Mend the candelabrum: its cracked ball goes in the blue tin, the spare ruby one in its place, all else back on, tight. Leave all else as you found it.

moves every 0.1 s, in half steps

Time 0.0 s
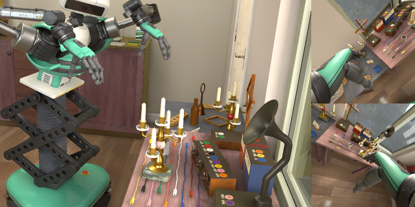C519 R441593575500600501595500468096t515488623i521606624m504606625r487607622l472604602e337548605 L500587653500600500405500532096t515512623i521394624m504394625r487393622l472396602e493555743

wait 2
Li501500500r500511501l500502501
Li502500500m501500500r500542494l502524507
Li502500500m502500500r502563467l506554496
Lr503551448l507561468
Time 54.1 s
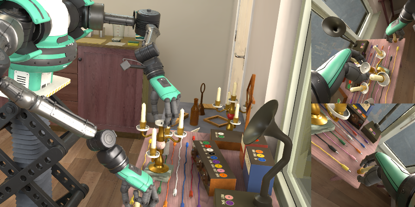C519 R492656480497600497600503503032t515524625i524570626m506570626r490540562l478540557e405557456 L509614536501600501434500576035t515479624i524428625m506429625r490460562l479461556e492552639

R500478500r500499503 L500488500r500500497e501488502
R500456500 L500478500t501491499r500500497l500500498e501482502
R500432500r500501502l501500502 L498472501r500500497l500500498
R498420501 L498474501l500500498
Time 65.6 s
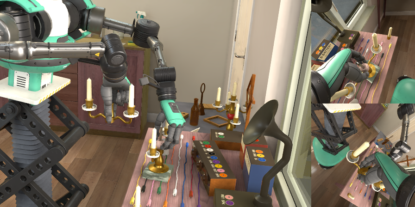C519 R470600503500600491499509600017t515530624i524561626m507562626r490543555l478542551e395547455 L509633536470595496435483574028t515476624i524433626m507433625r490460566l479461560e491562637

Rt501512497 Lt500497499i500501499m500501499r500500499
Lt501493498i499502499m500502498r500500497l500500498
Lt501489497i499504498m499504497l501500497
Lr500500497
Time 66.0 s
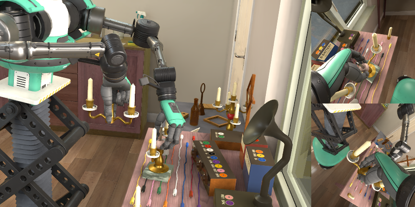C519 R470600503500600491499509600017t515529624i524561626m507562626r490543555l478542551e395547455 L509633536470595496435483574026t515475624i524433625m507433625r490460564l479461559e491562637

L498490501i499506499m500506499r500500497l501499497
R500496500498500501500 L498472501r500500497
R501496502494500502500 L501450502r500500497l500500498
R499496503492500502500 L501434502r500500497l500500498
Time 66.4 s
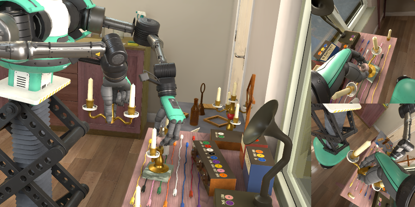C519 R470600503500599490499510599017t515529624i524561626m507562626r490543555l478542551e396547455 L509628536470595496435483574025t515474624i524434625m507433625r490460561l479460555e491560638

R499498503492500502500 L499428503
R499498503495500504500 L498424501r500499497l500499498e504460505
R501496502496500501500 L499426503
R501496502498500501500 L499424503
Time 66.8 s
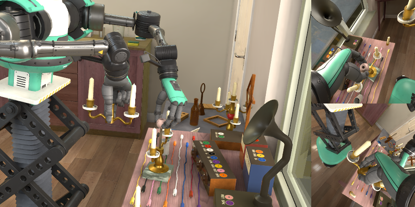C519 R470600503498599486499514599017t515529624i524561626m507562626r490543555l478542551e398547455 L509613536470595496435483574025t515474624i524434625m507433625r490459557l479460553e492552640

L499434503r499499499l500499499
L500444500
L499464498
Lr500498499l500499499
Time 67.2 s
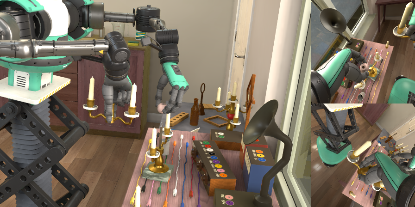C519 R470600503498599485499515599017t515529624i524561626m507562626r490543555l478542551e398547455 L509602536470595496435483574025t515474624i523434625m507433625r490458557l478459552e492548640

L498496501
hold
hold
hold
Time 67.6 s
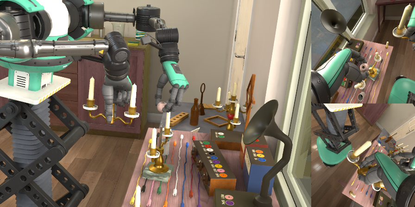C519 R470600503498599485499515599017t515529624i524561626m507562626r490543555l478542551e398547455 L509601536470595496435483574025t515474624i523434625m507433625r490457556l478458551e492548640

hold
hold
L499498503
hold
hold
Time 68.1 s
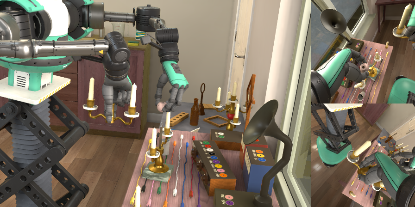C519 R470600503498599485499515599017t515529624i524561626m507562626r490543555l478542551e398547455 L509601537470595496435483574025t515474624i523434625m507433625r490457556l478458551e492548641

L500498500
B500501500
B500504500
B499510500
B498518500
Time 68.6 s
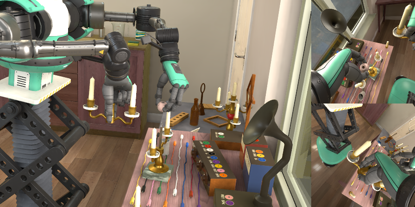C519 R470600504498599486499514599017t515529624i524561626m507562626r490543555l478542551e398547457 L509601538470595496435482574025t515474624i523434625m507433625r490457556l478458551e492548642

Rt502513496 B498526500
B497534500
B497540500
R499496504 B496546499
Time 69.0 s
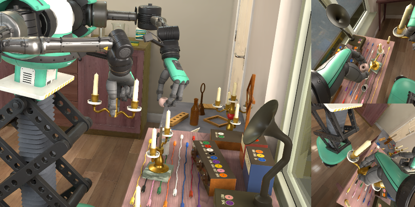C519 R472600517498599486499514599017t515530624i524561626m507562626r490543555l478542551e400547470 L510601551470595496435482574025t515474624i523434625m507433625r490457556l478458551e494548655

B496551499
B495556499
B495560500
B495563500
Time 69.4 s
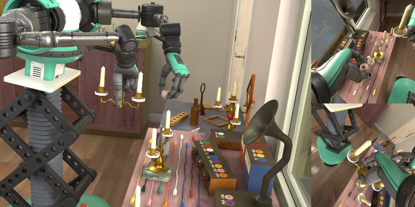C519 R474600540498599486499514599017t515530624i524561626m507562626r490543555l478542551e402547493 L513601573470595496435483574025t515474624i523434625m507433625r490457556l478458551e496548678

B495565500
B495567499
B494567499
B494567499
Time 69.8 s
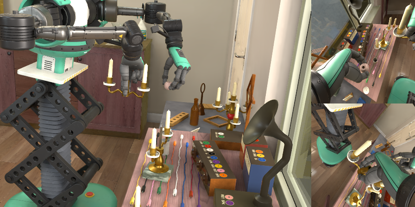C519 R477600567497599485499515599017t515530624i524561626m507562626r490543555l478542551e405547520 L516601600470595496435483574025t515474624i523434625m507433625r490457556l478458551e500548705

B494565500
B495563500
B495559500
B496555499
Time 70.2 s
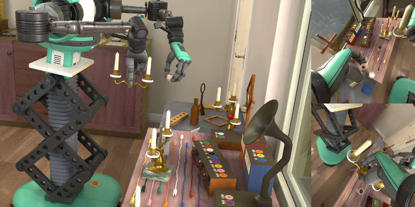C519 R480600593498599485499515599017t515530624i524561626m507562626r490543555l478542551e408547546 L519601627470595496435483574025t515474624i523434625m507433625r490457556l478458551e503548731

B496550499
B497545499
B497539500
B497532500
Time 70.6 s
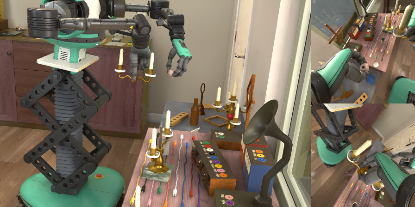C519 R483600612497599485499515599017t515530624i524561626m507562626r490543555l478542551e410547565 L521601646470595496435483574025t515474624i523434625m507433625r490457556l478458551e505548750

B498524500
B499517500
B499509500
hold
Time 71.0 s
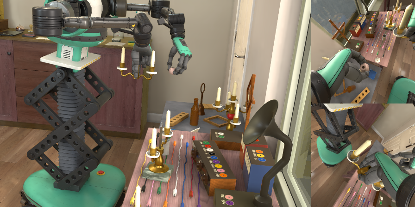C519 R484600620497599485499515599017t515530624i524561626m507562626r490543555l478542551e411547573 L522601653470595496435483574025t515474624i523434625m507433625r490457556l478458551e506548757

hold
hold
hold
hold
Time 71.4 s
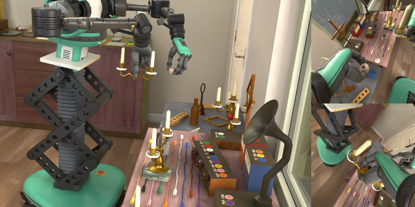C519 R483600619498599485499514599017t515530624i524561626m507562626r490543555l478542551e411547572 L522601653470595496435483574025t515474624i523434625m507433625r490457556l478458551e506548757

hold
R500506500e502514499 L500508500e502532499
R499522498e504532499 L500524500e504570501
R500540500501500502500e503550497 L500544500501500502500t500491498m499506497e508598499
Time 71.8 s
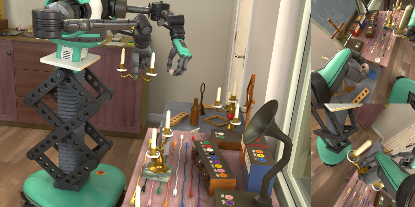C519 R483602620497599485499514599017t515530624i524561626m507562626r490543555l478542551e411550572 L522604653470595496435483574025t515474624i523434625m507433625r490457556l478458551e506554757

R502548499e503558497 L503552501e508604499
R503554501e503560497 L503558501e508604498
R500552500e503554497 L500552500e508594498
R498544501500500500500e503550497 L497544499500500500500e509584495
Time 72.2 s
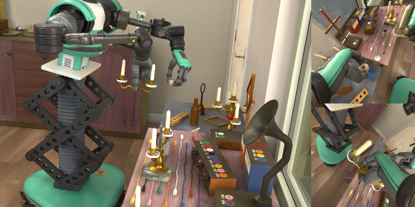C519 R484614620497599486499514599017t515530624i524561626m507562626r490543555l478542551e412561572 L522616653469595496436482574025t515475624i523434625m506434624r490457556l478458551e508575757

R498540501e503548497 L498540501e509580495
R498538501e503544497 L500538500e510576497
R498540501e501544497 L501542502e509578495
R500536500e501542497 L501540502e508580493
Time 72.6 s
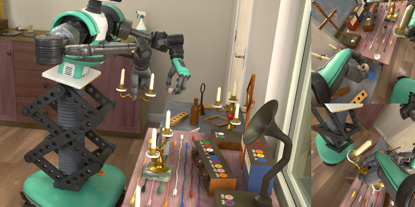C519 R484623620497599486499514599017t515530624i524561626m507562626r490543555l478542551e412571571 L522625653469595496435482574025t515475624i523434625m506434624r490457556l478458551e510592756

R499536503e501540497 L498538501e508582491
R498526501e499536498 L498526501e509578489
R498514501499500498500e497526499 L498512501499500498500e508566485
R498500501e498510501 L498500501e501538489
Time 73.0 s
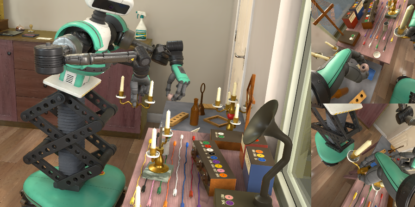C519 R483629620497599486499514599017t515530624i524561626m507562626r490543555l478542551e411578571 L522631653469595496435482574025t515475624i523434625m506434624r490457556l478458551e512608754

Re500498500 Le498512494
hold
hold
hold
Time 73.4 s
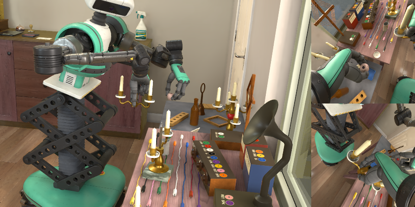C519 R483628620498599486499514599017t515530624i524561626m507562626r490543555l478542551e411578571 L522630653470595496435483574025t515475624i523434625m506434624r490457556l478458551e511609753

R500500500502500499500 L501494502499502498500t499490499m500505499
R500498500505500496500 L499494504500506494500
R497498499509500495500 L498522507500514487500
R497498499513500496500 L499562509500522481500
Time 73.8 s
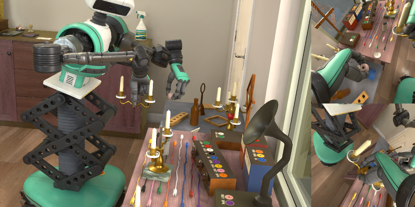C519 R483629620499599489500511599017t515530624i524561626m507562626r490543555l478542551e410576571 L522631654474597497438485577025t514475625i523435625m506434625r490457556l478458551e511609754

R497498499511500496500 L502588512499528477500
R500498500509500495500 L502592512498530475500
L499590511499528477500
L499584509499526477500
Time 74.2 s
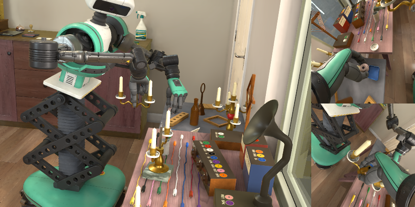C519 R483629620502600496500504600017t515529624i524561626m507562626r490543555l478542551e407574572 L523649656490599501454495588025t514475625i523435625m506434625r490457556l478458551e508616760

L498568507498520482500
L500548506498514488500e491508518
L499524503500508494500
Lt501490497
